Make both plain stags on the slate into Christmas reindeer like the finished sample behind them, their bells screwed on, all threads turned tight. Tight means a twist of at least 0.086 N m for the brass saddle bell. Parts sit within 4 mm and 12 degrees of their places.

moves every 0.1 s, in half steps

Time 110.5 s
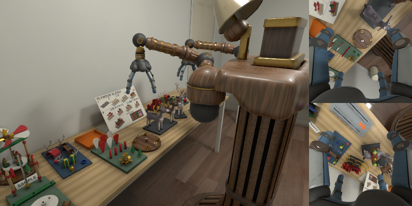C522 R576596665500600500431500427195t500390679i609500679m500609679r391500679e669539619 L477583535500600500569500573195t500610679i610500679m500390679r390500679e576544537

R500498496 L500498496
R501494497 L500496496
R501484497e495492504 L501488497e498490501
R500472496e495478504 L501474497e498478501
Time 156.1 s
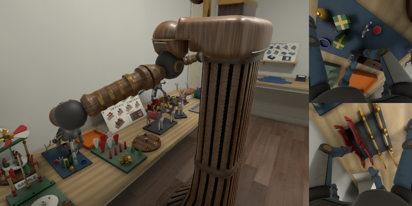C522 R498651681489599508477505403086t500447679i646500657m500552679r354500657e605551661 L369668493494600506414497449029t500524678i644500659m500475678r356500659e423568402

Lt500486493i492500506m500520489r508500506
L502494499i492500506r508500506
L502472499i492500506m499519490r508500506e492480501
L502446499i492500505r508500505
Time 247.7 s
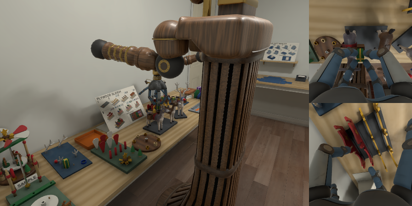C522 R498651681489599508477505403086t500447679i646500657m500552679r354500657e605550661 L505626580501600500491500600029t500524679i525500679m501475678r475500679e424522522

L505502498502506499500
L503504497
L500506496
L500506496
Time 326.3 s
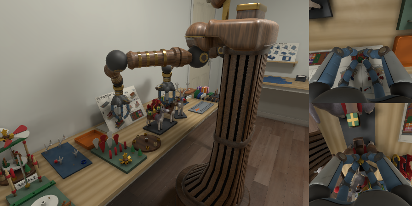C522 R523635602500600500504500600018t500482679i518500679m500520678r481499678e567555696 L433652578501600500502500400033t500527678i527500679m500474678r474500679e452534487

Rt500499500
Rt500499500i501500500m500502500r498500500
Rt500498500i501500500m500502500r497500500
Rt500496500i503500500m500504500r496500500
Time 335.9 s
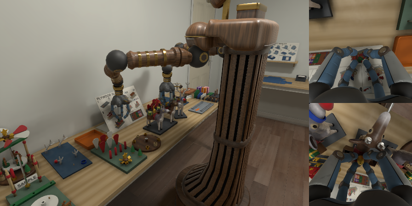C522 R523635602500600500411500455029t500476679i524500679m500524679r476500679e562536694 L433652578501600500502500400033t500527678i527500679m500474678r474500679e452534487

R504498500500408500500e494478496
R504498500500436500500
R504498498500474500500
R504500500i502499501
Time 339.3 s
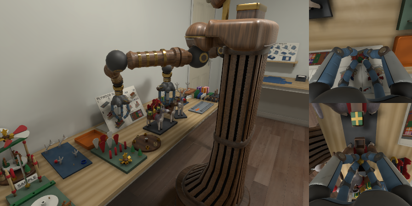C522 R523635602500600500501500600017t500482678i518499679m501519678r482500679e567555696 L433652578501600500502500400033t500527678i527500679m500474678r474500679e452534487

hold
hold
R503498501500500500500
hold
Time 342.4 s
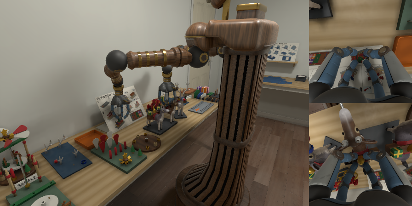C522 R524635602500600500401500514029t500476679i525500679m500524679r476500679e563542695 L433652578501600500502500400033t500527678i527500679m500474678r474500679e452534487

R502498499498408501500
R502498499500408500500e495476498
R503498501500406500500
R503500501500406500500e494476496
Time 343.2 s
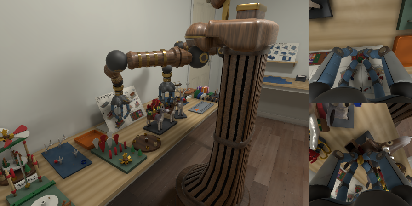C522 R523635602500600500449500414029t500475679i523500679m500524679r476500679e561533694 L433652578501600500502500400033t500527678i527500679m500474678r474500679e452534487

hold
R504498500i502499500
Rt500502500i500499500m500498500r501500500
Rt500506500i496500500m500495500r504500500
hold
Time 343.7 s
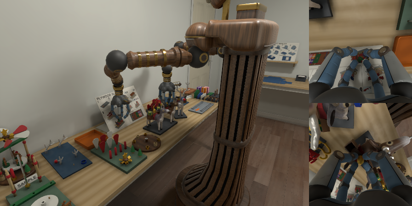C522 R524635602501600500449500414026t500477679i522500679m500523679r477500679e561534694 L433652578501600500502500400033t500527678i527500679m500474678r474500679e452534487

Rt500506499i496500500m500495499r505500500
Rt500506500i495500500m500499500r505500500
Rt500501500i495500500r500501500
Rt500501499i499500500m500498499r502500499
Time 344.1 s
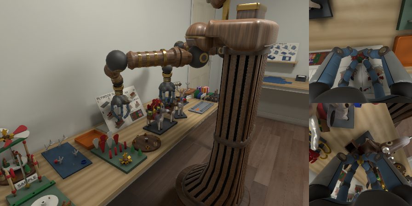C522 R524635602500600500449500414019t500482680i518500679m500521680r479500680e561533694 L433652578501600500502500400033t500527678i527500679m500474678r474500679e452534487

Rt500504497i496500497m500493497r507500497
Rt500507496i492500495m500489495r511500495
hold
hold
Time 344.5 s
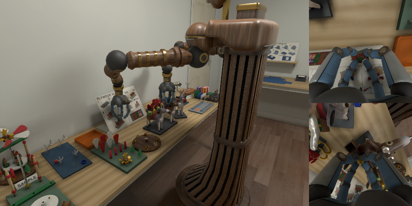C522 R524635602500600500449500414018t500482679i517500679m500519679r480500679e561533694 L433652578501600500502500400033t500527678i527500679m500474678r474500679e452534487

Rm499491495
Rt500507497
Rm499490495r510500495
R503500501500502500500i491500495
R503500501500532500500e500504500
R502500499500570500500t500508496i490500495m499489494r511500494
R502500499500588500500i489500494m499487493r513499493e503522503
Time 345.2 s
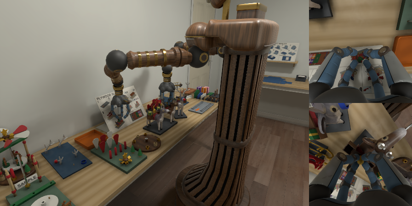C522 R524635602500600500428500430017t500483679i517500678m501519679r480500679e561535694 L433652578501600500502500400033t500527678i527500679m500474678r474500679e452534487

R503498501500592500500
R503498501501594502500m498488494r512499494
R503500501501594502500i489501494e506524504
R503498501500594500500
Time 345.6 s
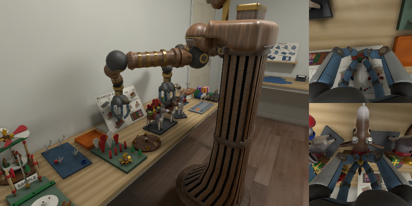C522 R523635602500600500400500495017t500483679i517500678m501519679r481500679e563540695 L433652578501600500502500400033t500527678i527500679m500474678r474500679e453534487

R503498501500594500500
R503498503500592500500e508526503
R505498502500592500500
R505500502501594502500e510532502
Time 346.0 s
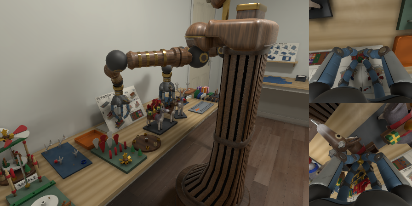C522 R523635602500600500416501554017t500483679i518500679m501519679r481500679e564547696 L433652578501600500502500400033t500527678i527500679m500474678r474500679e452534487

R505498502501594502500e510532502
R505498502500594500500e506528499
R505500502500594500500
R505498502500584500500i488502493r511498494
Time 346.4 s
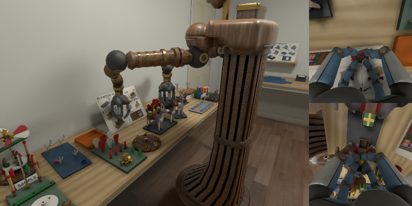C522 R523635602500600500482500598017t500483679i518499679m501519679r481500679e566554696 L433652578501600500502500400033t500527678i527500679m500474678r474500679e452534487

R505498502500548500500e504514498
hold
hold
R503498501500500500500
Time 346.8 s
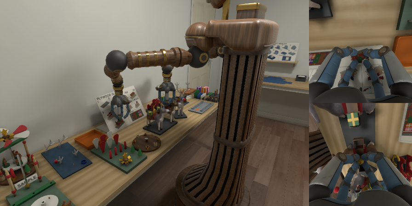C522 R523635602500600500503500600017t500483679i518499678m501519679r481500679e567556696 L433652578501600500502500400033t500527678i527500679m500474678r474500679e452534487

hold
R504498500
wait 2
R503498501500500500500
Rt500509495m497488494r511498495
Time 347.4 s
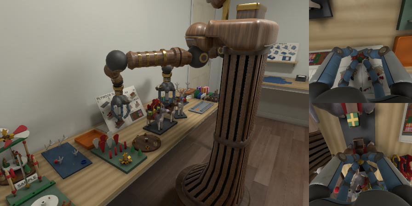C522 R523635602500600499504501600017t500483679i518500678m501519679r481500679e567556696 L433652578501600500502500400033t500527678i527500679m500474678r474500679e452534487

hold
hold
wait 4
Rt500506497i492501496m498492496r508499496
R504498500t500502499i498500499m500498499r502500499
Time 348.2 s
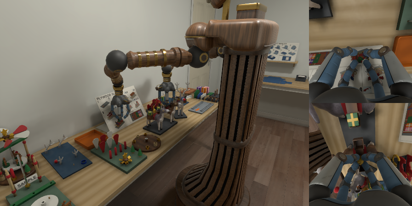C522 R523635602500600499504501600017t500482679i517500678m500519679r481499679e567556696 L433652578501600500502500400033t500527678i527500679m500474678r474500679e452534487

R507500501502498499500t500499500i501500500m500501500r499500500
R507500501t500499500i501500500m500501500r499500500
Rt500498500i501500500m500502500r498500500
Rt500498499i502500499m500503500r497500500
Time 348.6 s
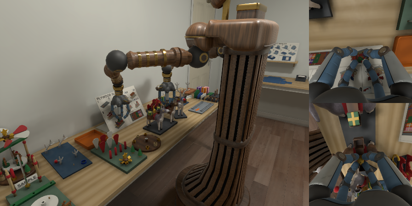C522 R523635602500600500503500600022t500480680i520500679m501521679r479499679e567555696 L433652578501600500502500400033t500527678i527500679m500474678r474500679e452534487

Rt500495499i504501499m500505500r496500500
Ri505501500m500503500
hold
Ri501500501
hold
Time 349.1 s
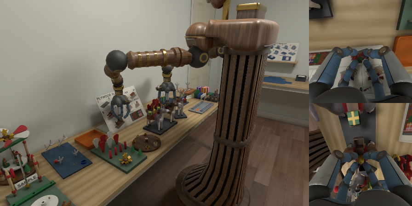C522 R524635602501600500503500600030t500475679i525500679m501524679r476499679e567555696 L433652578501600500502500400033t500527678i527500679m500474678r474500679e452534487

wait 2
Rr500501500
R504498500500490500500
R504498500500454500500
R502498499498420501500e494472501
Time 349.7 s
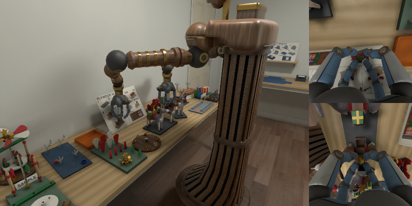C522 R524635602501600500488500599030t500475679i524500679m501524679r476500679e566554696 L433652578501600500502500400033t500527678i527500679m500474678r474500679e452534487

R502500499498406501500
R503500501500406500500e490466498
R504498500500408500500
R506498499500406500500e493470499
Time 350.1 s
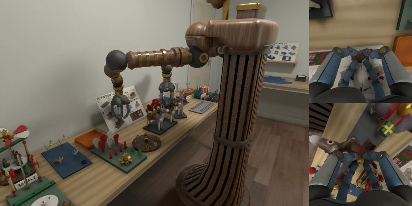C522 R523635602501600500426501567029t500476678i524500679m501524679r476500679e564547696 L433652578501600500502500400033t500527678i527500679m500474678r474500679e452534487

R506500499501406502500
R507500501500406500500t500499501e496474500
R504498500498406501500
R502498499498406501500e495474498
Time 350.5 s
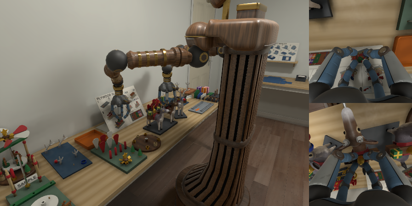C522 R524635602500600500400500501029t500476679i524500679m501524679r476500679e563541695 L433652578501600500502500400033t500527678i527500679m500474678r474500679e452534487

R503500501501408502500
R502498499501408502500e494476496
R502498499500406500500
R503498501500406500500e491476495
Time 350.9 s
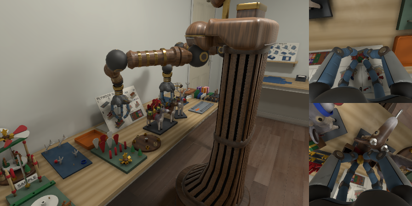C522 R523635602500600500418500442029t500476679i524500679m501524679r476500679e561535694 L433652578501600500502500400033t500527678i527500679m500474678r474500679e452533487

R504500500500428500500
R504498500500468500500
hold
R503498501500500500500
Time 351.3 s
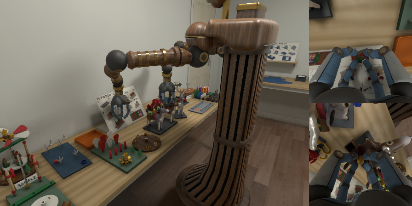C522 R524635602500600500449500414029t500476679i523501679m501524679r476500679e561533694 L433652578501600500502500400033t500527678i527500679m500474678r474500679e452534487

Ri502499501
hold
Rt500506500i495499500m499495500r506500500
Ri494500500
Rt500506500m500494500r506500500
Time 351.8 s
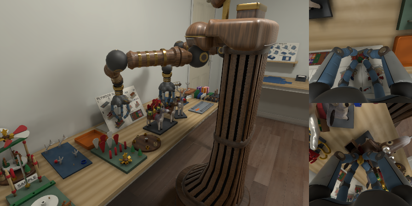C522 R523635602501600500449500414022t500480679i521500679m500522679r479500680e561533694 L433652578501600500502500400033t500527678i527500679m500474678r474500679e452534487

Rt500504499i494500499m500494499r507500499
Ri497500498m500497498r504500498
Rt500506497i492500496m500493496r508500495
Rt500508495i488500493m500489493r512500492
Rt500509495i487500493m500487493r513499492
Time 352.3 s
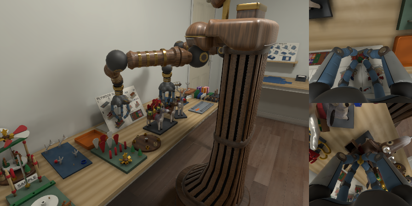C522 R523635602500600500449500414018t500482679i518500679m500519679r481501679e561533694 L433652578501600500502500400033t500527678i527500679m500474678r474500679e452534487

Rr513499493
Rt500505497i492500496m500492496r509499496
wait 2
R504498500501522502500t500506497r509500495
R504498500501560502500e504514505
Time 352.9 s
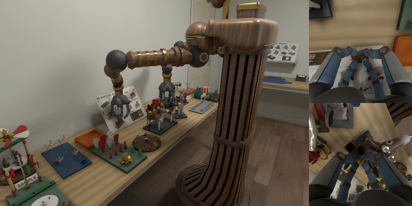C522 R523635602500600500443500418018t500482679i518500679m500519679r481500679e561534694 L433652578501600500502500400033t500527678i527500679m500474678r474500679e452534487

R504498500500584500500e503516503
R503498501500592500500t500507496i490500494m500490495r511500494
R503498501500594500500t500508496i488500494m500488494r513500494e507526506
R503498501500594500500
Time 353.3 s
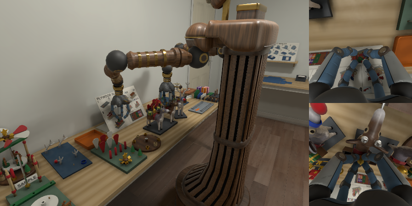C522 R523635602500600500404500472017t500482678i518500679m500519679r481501679e562538695 L433652578501600500502500400033t500527678i527500679m500474678r474500679e453534487

R503498501500592500500m499488494r512499494e505524502
R503498501500592500500
R504498500501594502500e509530505
R504498500501594502500e508530503
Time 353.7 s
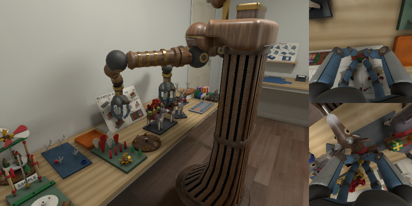C522 R523635602500600500409500542017t500482679i519500679m500519679r482500679e564544696 L433652578501600500502500400033t500527678i527500679m500474678r474500679e452534487

R503498501500592500500e508528503
R503498501500592500500
R504498500500594500500e511532504
R504498500501596502500
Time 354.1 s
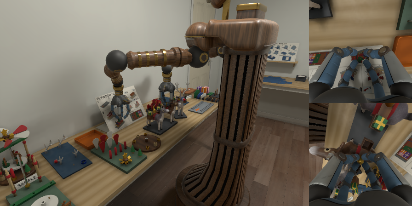C522 R523635602500600500459500591017t500482679i519500679m500519679r482500679e566551696 L433652578501600500502500400033t500527678i527500679m500474678r474500679e452534487

R504498500501592502500e505528498
R504498500500560500500
hold
hold
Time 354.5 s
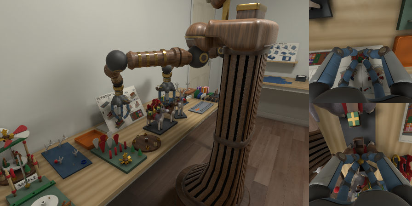C522 R523635602500600500503500600017t500482679i519500679m500519679r482500679e567555696 L433652578501600500502500400033t500527678i527500679m500474678r474500679e452534487

hold
Rt500504498i493500497m499494497r507500497
Rt500501500i499500500m500499500r501500500
Rt500499500i501500500m500501500r499500500
Rt500499500i501500500m500502500r498500500
Rt500498499i502500499m500502499r498500499
R503500501500500500500t500497499i502500499m500503499r497500499
Rt500496499i504500499m500503500r496500500
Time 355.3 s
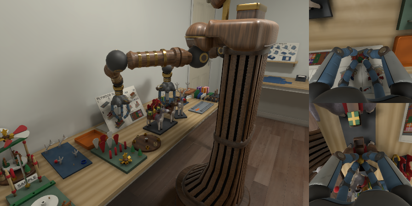C522 R524635602500600500503500600022t500479679i521500679m500521678r479500679e567555696 L433652578501600500502500400033t500527678i527500679m500474678r474500679e452534487

Rt500497500
hold
Ri501500500
hold
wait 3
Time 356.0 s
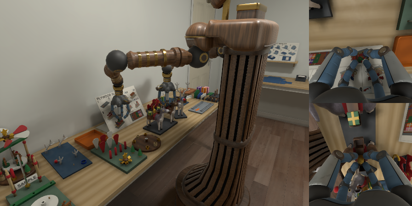C522 R523635602500600500503500600028t500476679i525500679m500523679r476500679e567555696 L433652578501600500502500400033t500527678i527500679m500474678r474500679e452534487

R504498500500482500500
R504498500500442500500e493478499
R502500499500412500500
R502500499500406500500e491468500
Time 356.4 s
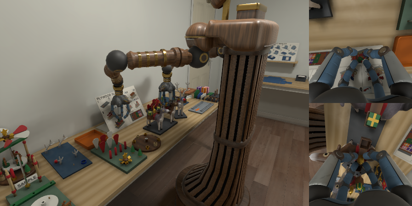C522 R523635602500600500465500594028t500476679i525500679m500524679r476500679e565552696 L433652578501600500502500400033t500527678i527500679m500474678r474500679e452534487

R503498501500406500500
R503498501500406500500e494470501
R506500499498406501500
R506498499498408501500e494472496
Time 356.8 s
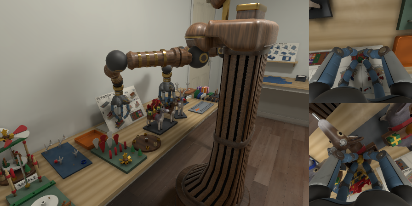C522 R523636602500600500408500540027t500477678i525500679m500524679r476500679e564545696 L433652578501600500502500400033t500527678i527500679m500474678r474500679e452534487

R506498499500408500500
R502498499501406502500e490472493
R503500501500406500500
R503498501500408500500e494474496
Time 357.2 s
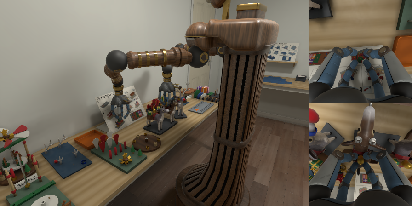C522 R524636602500600500405500469028t500476679i525500679m500524679r476500679e562539695 L433652578501600500502500400033t500527678i527500679m500474678r474500679e452534487

R503498501500408500500
R502498499500406500500e494478496
R503498501500410500500
R504498500500440500500
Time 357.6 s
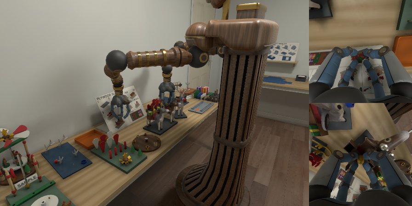C522 R523635602500600500445500417028t500476679i524500678m500524679r476500679e561533694 L433652578501600500502500400033t500527678i527500679m500474678r474500679e452534487

R504500498500476500500
Ri501500501
hold
Rt500501501i500500501m500499501r502500500
Rt500504500i495500500m500496500r506500500
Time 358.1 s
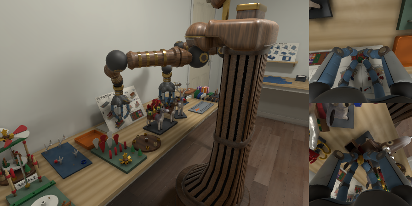C522 R523635602501600500449500414028t500476679i524500679m500524679r476500679e561533694 L433652578501600500502500400033t500527678i527500679m500474678r474500679e452534487

Rt500505500m500495500
R503498501t500506500i494500500m500494500r506500500
Rt500505500i494500500m500495500r501500499
Rt500501499i499500499m500498499r503500498
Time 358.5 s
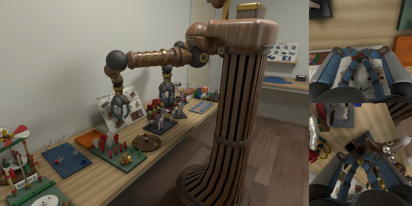C522 R524635602500600500449500414019t500481680i519500680m500520680r480500680e561533694 L433652578501600500502500400033t500527678i527500679m500474678r474500679e452534487

Rt500503497i494500496m499494496r508500496
Rt500506496i490500494m500489494r513500494
Ri491500495m500490495r511500495
hold
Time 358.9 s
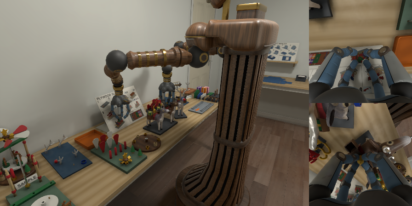C522 R523635602500600500449500414018t500482678i518500679m501519679r481500679e561533694 L433652578501600500502500400033t500527678i527500679m500474678r474500679e452534487

Rm499490495
Ri491500495
R504498500500502500500t500506497
R503498501500532500500e501506502
R503498501500570500500i490500495m499489494r511500494e503514503
R504498500500590500500t500507496i489500494m499488493r512499494
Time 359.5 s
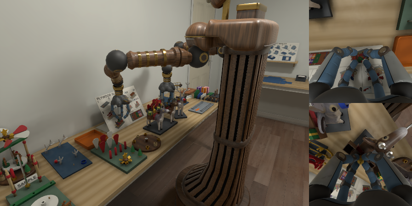C522 R523636602500600500428500430018t500482678i519500679m501519679r481501679e561534694 L433652578501600500502500400033t500527678i527500679m500474678r474500679e452534487

R504498500500594500500i488501494m498487493r513499494e507526506
R504498500500592500500
R504498500501592502500r512499494e507522506
R504498500501594502500
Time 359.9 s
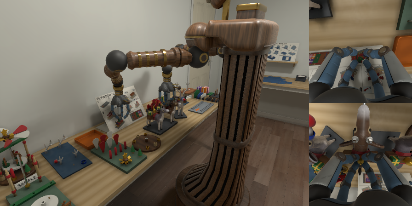C522 R523636602500600500400500495017t500482678i519500679m501519679r482501679e563540695 L433652578501600500502500400033t500527678i527500679m500474678r474500679e452534487

R503498501500594500500e505524502
R503498501500592500500
R503498501500592500500
R504498500500594500500e511532506
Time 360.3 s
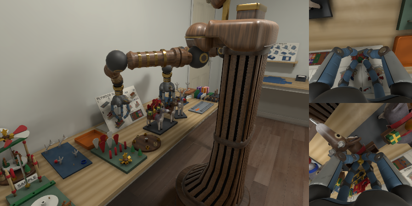C522 R523636602500600500416500554017t500482678i519500679m501519679r482500679e564547696 L433652578501600500502500400033t500527678i527500679m500474678r474500679e452534487

R504498500500594500500
R504498500501594502500e507528501
R504498500501594502500
R504498500500584500500e506526499
